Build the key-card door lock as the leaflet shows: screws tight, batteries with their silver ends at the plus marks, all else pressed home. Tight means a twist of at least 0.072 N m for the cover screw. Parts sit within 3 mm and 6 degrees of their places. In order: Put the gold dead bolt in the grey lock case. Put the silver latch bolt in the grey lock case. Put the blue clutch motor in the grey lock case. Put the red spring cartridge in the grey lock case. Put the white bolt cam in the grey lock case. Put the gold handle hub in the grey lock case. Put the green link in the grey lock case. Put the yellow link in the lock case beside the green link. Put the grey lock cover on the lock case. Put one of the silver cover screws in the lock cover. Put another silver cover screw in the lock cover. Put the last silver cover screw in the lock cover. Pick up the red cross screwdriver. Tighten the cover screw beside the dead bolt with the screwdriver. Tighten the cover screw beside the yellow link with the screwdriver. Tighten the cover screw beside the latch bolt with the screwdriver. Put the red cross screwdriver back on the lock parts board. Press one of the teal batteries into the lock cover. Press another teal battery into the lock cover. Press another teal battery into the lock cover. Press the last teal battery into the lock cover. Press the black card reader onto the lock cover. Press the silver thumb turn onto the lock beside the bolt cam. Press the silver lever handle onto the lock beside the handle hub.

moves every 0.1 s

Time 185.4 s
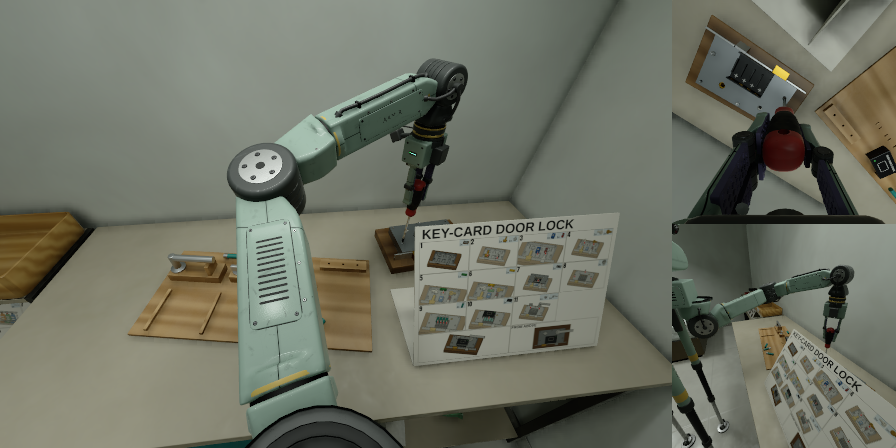C541 R547589382500600500436500423031e475549331

R499499499500440500500e498490496
R499500498500438500500
R500499499500438500500e500488495
R500499498500439500500
R500499499500438500500e499488494
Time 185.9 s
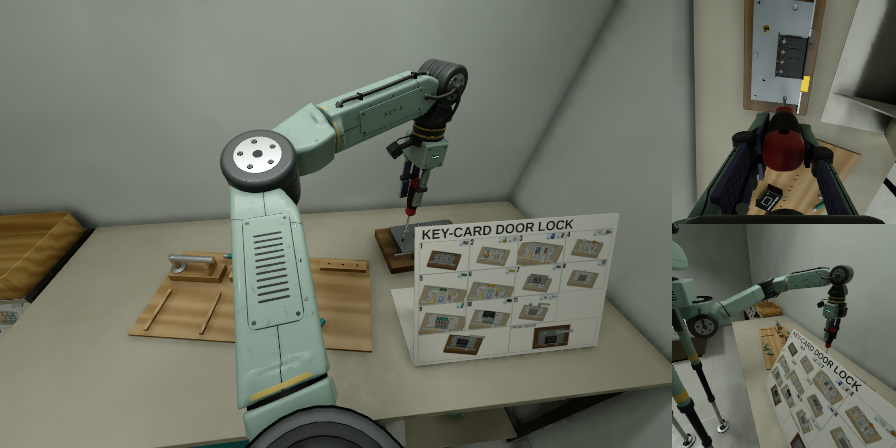C541 R546589382500600500540500408031e475544329

R499500498500438499500
R500500499500439499500
R501500499500438500500e501499500
R502499499500439500500
R502500499500438500500e500503501
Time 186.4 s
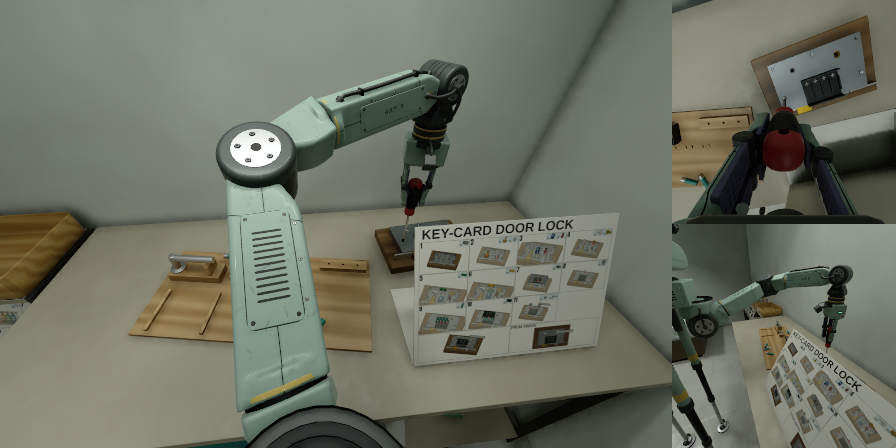C541 R547589381500600500600500496031e475541328

R502499500500438500500
R502500500500438500500e502501501
R501500501500439500500
R502500501500439500500
R501499502500438500500e502501501
